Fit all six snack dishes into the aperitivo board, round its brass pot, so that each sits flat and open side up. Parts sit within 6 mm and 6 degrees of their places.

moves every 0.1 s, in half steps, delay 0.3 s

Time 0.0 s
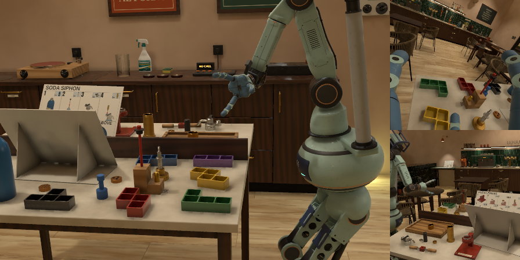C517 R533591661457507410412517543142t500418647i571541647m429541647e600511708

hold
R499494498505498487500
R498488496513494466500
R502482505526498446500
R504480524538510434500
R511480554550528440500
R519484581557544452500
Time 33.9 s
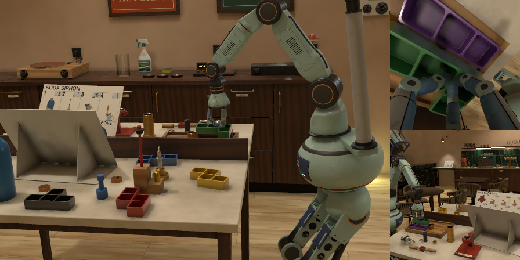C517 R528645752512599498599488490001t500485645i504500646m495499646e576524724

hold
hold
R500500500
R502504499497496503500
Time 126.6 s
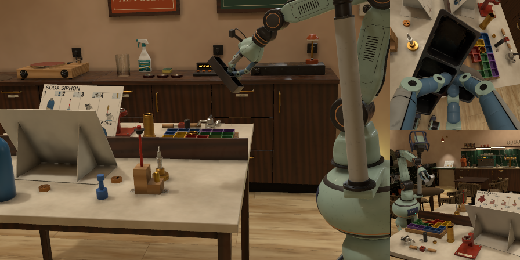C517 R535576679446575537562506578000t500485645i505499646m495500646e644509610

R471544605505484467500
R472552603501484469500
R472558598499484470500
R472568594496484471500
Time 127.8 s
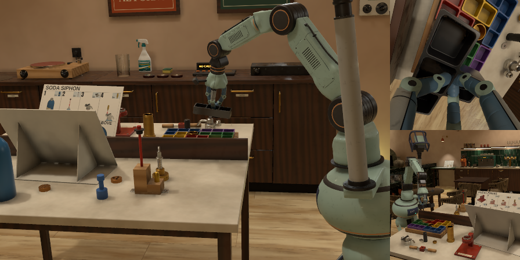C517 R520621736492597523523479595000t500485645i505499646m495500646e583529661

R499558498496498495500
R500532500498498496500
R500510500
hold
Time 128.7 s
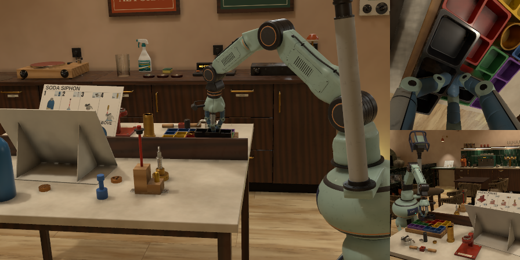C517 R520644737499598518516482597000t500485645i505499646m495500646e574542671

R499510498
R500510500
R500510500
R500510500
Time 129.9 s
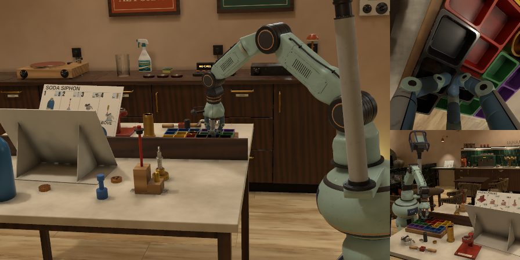C517 R519650737499599517515484598000t500485645i505499646m495500646e572545672

R500508500
R500506500
R500504500
R501502502
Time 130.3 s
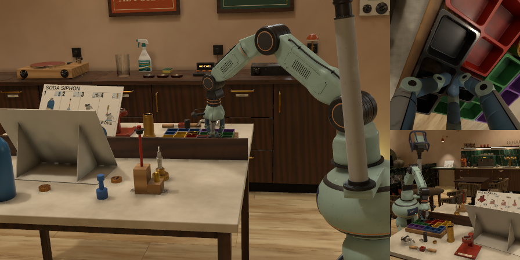C517 R519653737500599516515484598000t500485645i505499646m495500646e571547673

R500504500
hold
hold
hold
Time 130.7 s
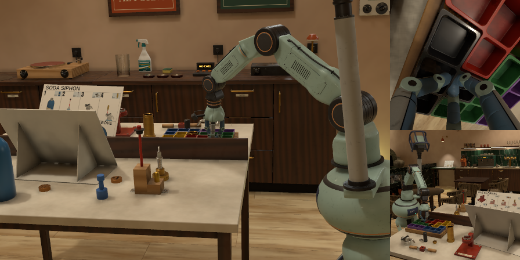C517 R519654737500599516515484598000t500485645i505499646m495500646e571547673

hold
R502500499
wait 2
Rt500517491i472487477m527487478
R500502500t500490499i501504499m499503499
Rt500492497
Rt500492497m500503499
Rt500491500
Rt500496503m500502500
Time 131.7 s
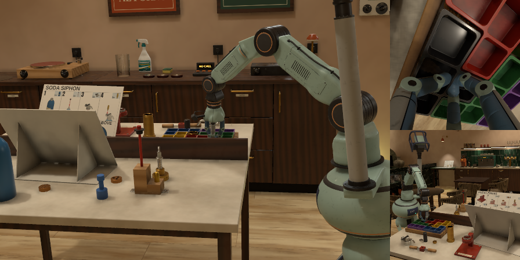C517 R519655737500599516515484598001t500484645i505500647m495500646e571548674

Rt500499503i499501500m501502500
Rm501503500
Rm501503500
Rt500500501m501502500
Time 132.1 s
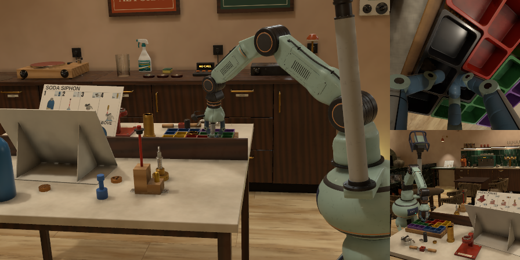C517 R519655737499599516515484598010t500473643i507502646m494502645e571547673

Rm501500500
Rt500499501
hold
R500498500502502499500
R500472500503504503500m501500499
R497436499503504507500i498500499m501500499
R501404497505506511500
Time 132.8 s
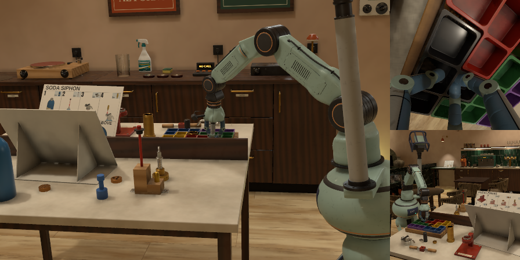C517 R520655737500599517515484598010t500474646i507503646m494503646e571547673

R506386495508510512500
R512380488509514516500
R519380478513516518500
R528382465514520522500
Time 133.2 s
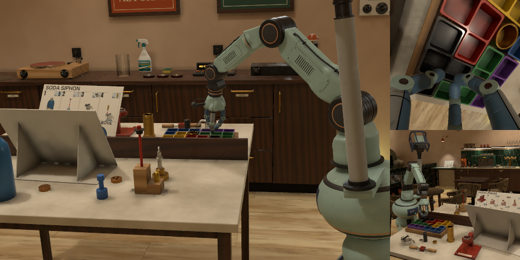C517 R519639736494598521520481596011t500474646i507503646m493503646e575540669

R535390456513524525500
R540396449511526530500
R544400443511528534500
R550406436510528537500
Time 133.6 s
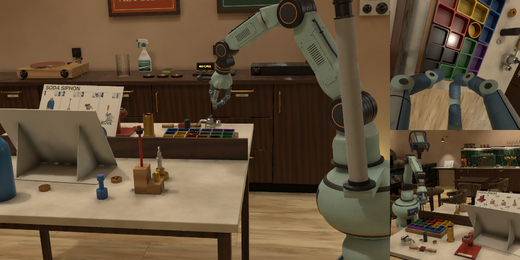C517 R524613731483593532536476590011t500474646i507503646m493503646e588523656

R554412430509528540500
R558418425507528545500
R558424423505528546500
R557428426503526545500
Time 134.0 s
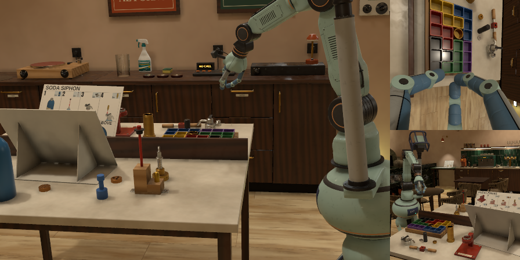C517 R534591718467583545560482578011t500474646i507503646m493503646e608510635

R553436432500522544500
R545450444498516538500
R533462456498512529500
R516478477498506516500
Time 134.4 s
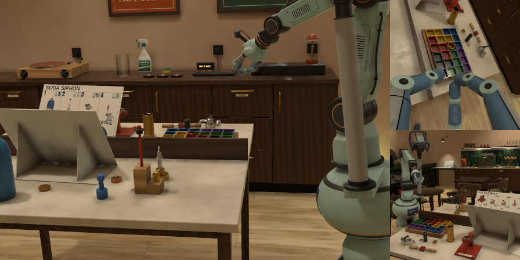C517 R546575702450566557577504563011t500474646i507503646m493503646e632507610

hold
R498500501
hold
hold
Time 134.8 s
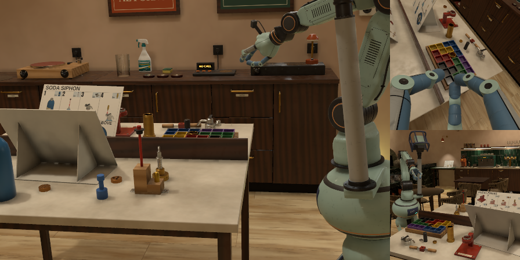C517 R552567694443556560580519557011t500474646i507503646m493503646e646511596

Rt500487500i506504500m493504500
Rt500479503m494504500
Rt500478502i509506502m490506502
Rt500481501i515509506m485509506
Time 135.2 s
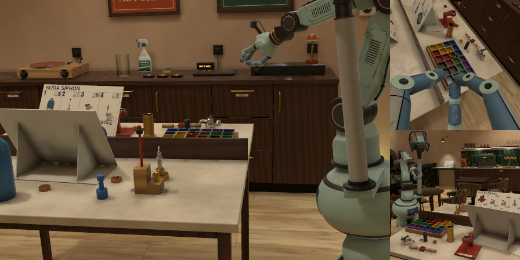C517 R552567694443557560580519557011t500474646i507503646m493504646e646511596

Rt500485500i515509505m485509505
Rt500488500i515509504m485509504
Rt500492501i516509503m484509503
Rt500493501i516509502m484509502
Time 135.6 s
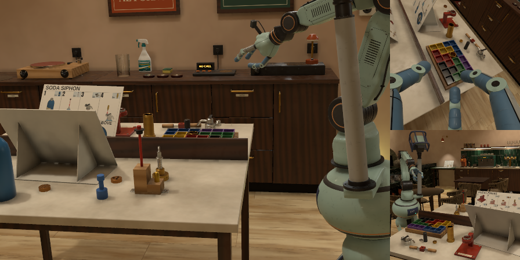C517 R552567694443557560580519557048t500448649i519511649m481511649e646511596

Rt500493500i516509501m484509501
Rt500492500i516510500m484509500
Rt500492499i516510498m484509498
Rt500493499i516510497m484509497
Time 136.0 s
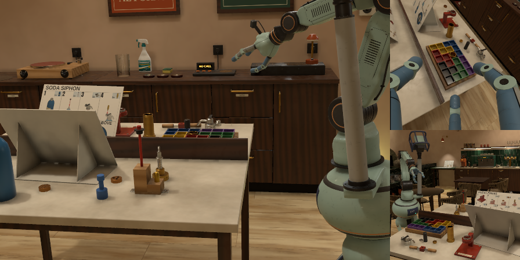C517 R552567694443557560580519557084t500437650i537521653m463522653e646511596

Rt500493499i516509496m484509496
Rt500494499i516509495m484509495
Rt500494499i513507495m488507496
Rt500494499i508505497m492505497
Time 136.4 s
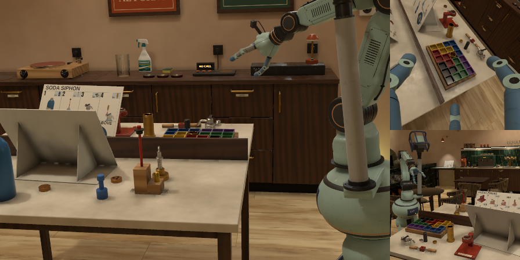C517 R552567694443557560580519557118t500427649i556532652m444532651e646511596

Rt500495499
Rt500496499
Rt500499499
hold
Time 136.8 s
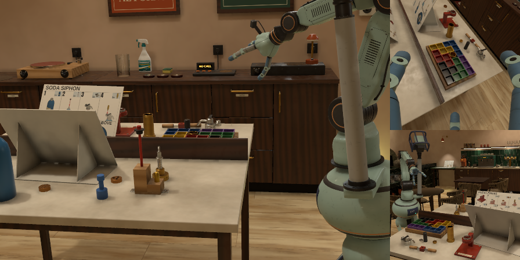C517 R552567694443557560580519557142t500419647i570541647m430540647e646511596

Rt500501500
hold
hold
hold
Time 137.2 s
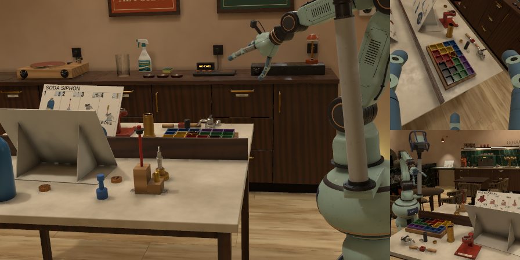C517 R552567694443557560580519557142t500418646i571541647m429541647e646511596

hold
hold
hold
hold
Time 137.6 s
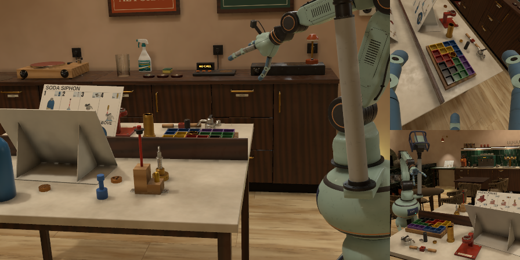C517 R552567694443557560580519557142t500418647i571541647m429541647e646511596

done
